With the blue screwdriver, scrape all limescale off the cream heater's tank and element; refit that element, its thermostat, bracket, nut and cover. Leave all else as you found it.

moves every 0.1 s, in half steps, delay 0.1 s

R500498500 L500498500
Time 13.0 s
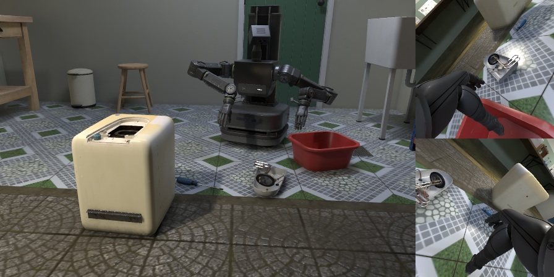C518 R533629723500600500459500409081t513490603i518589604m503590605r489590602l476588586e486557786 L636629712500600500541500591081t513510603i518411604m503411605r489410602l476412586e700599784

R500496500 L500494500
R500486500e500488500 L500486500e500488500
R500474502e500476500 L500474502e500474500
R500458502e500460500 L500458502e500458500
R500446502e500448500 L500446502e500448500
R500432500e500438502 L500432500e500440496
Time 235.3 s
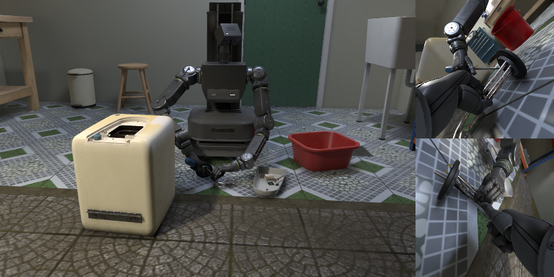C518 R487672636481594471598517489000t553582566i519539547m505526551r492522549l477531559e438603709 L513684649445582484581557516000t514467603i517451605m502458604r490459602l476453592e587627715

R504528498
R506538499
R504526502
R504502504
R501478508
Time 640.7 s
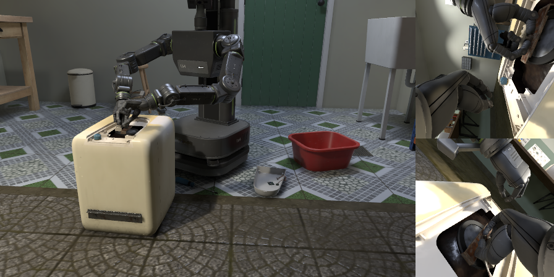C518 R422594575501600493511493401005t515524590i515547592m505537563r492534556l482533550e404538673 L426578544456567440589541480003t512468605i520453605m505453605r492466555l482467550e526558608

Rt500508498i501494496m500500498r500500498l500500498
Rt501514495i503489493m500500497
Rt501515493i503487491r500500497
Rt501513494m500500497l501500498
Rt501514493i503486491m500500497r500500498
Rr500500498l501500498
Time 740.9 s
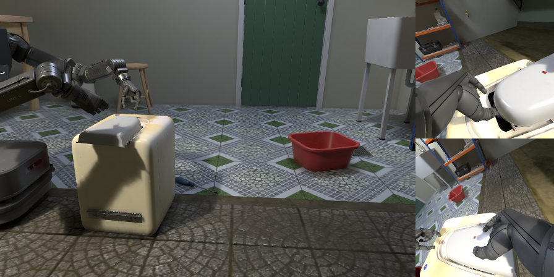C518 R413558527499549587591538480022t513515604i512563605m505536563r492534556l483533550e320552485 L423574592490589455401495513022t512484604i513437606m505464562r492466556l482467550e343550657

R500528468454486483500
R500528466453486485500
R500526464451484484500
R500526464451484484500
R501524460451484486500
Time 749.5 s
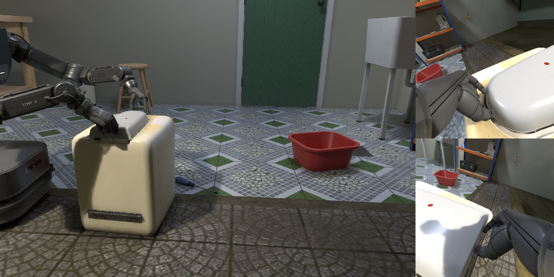C518 R417584533506591542599501484019t511518604i512562605m505536561r492534554l482533549e322556491 L428584606494591458401500515022t510484604i512437605m506464561r492466554l482467549e341551662

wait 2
R500502500 L498504500
R498500496 L500502504
R497500492 L501502510
R497494488 L501496512r500500501
R497474488i500501500 L501474512
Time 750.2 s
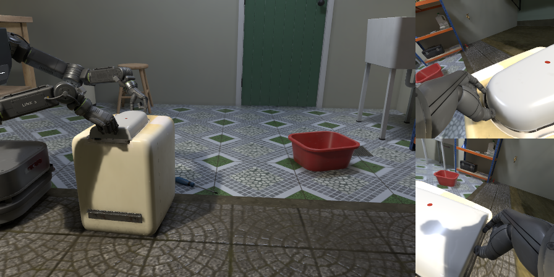C518 R417584533506591542599501484019t512517604i513561605m505536561r492534554l482534549e322557491 L428584607493591458401500515021t511484605i512437605m506464561r492466554l482467549e341552662

R497450490t500498500i500502500m500500502r500500501l500500501 L499450510t500501500i500499500m500500501r500500502l501500501
R497432494 L499430508
R498426496 L499426506
R498444498l500499501 L500444502
L498466500
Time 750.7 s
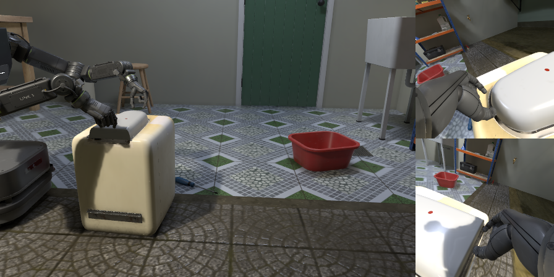C518 R417576531506591542599501484022t512516604i513563605m505536562r492534555l482533550e322554489 L429576609494591458401500515022t513484605i513437605m505464562r492466556l482467550e342549664

L498486500
hold
hold
hold
hold
hold
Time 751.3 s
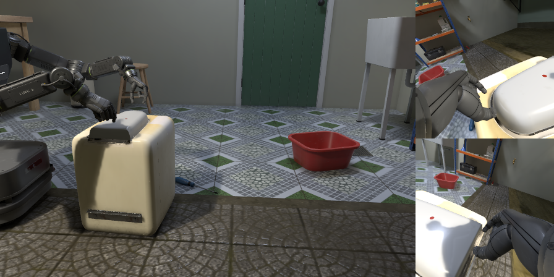C518 R417572531506591542599501485022t512515604i513563605m505536563r492534555l482533550e323552488 L429572608493591458401500515022t513484605i513437605m505464562r492466556l483467550e342547664

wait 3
R502496532496500500500 L493496473504500498500
R507494563492500499500 L488496446506500499500
R510492590490500499500 L483494422510500499500
R511492600490500501500 L480494413510500499500
R510494604490500501500 L478494409510500497500
R508494602490500501500 L480494413510500497500e516492451
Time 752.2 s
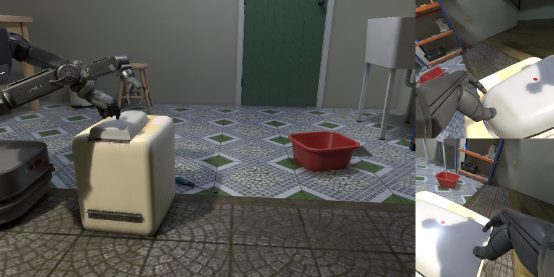C518 R418571542506592538599500485022t512515604i513563605m505536563r492534555l482533550e328553494 L427572599494592462401500515022t513484605i513437605m505464562r492466556l483467550e344547659

R505494575 L484494434e512492463
hold
R500496518
hold
hold
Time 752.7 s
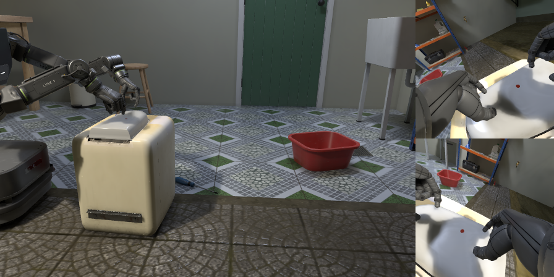C518 R419571555505594534599500484022t512515604i513563605m505536563r492534555l482533550e333552503 L424571587495594466401500515022t513484605i513437605m505464562r492466556l483467550e346546653

hold
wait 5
R500516500 L500516500
R500532500e494508499 L500532500
R498542500 L498542500
R498540500498500500500 L498540502
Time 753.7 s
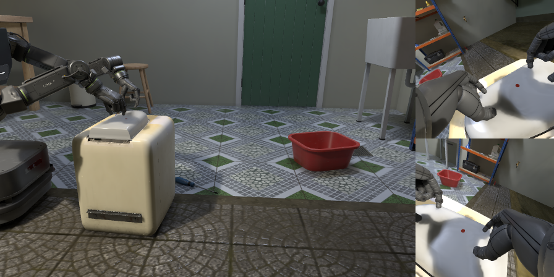C518 R419573555506594534599500485022t512515604i513563605m505536563r492534555l482533550e333553503 L424573587495594466401500515022t513484605i513437605m505464562r492466556l483467550e346547653

R498530500 L498530502
R498522500 L498522502
R500516500 L498518500
R500518500 L498520500
L500520500
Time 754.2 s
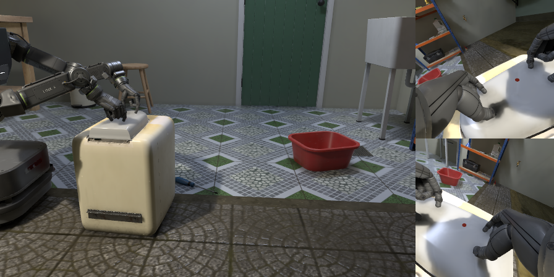C518 R419578555506594533599499485022t513516604i513563605m505536563r492534555l482533550e332555503 L424578587495594466401500515022t513484604i513437605m505464562r492466556l483467550e345549652

Li500500501
hold
R500516502500500500500
Rt498501501i499500501 Lt498499500
hold
Rt498502501
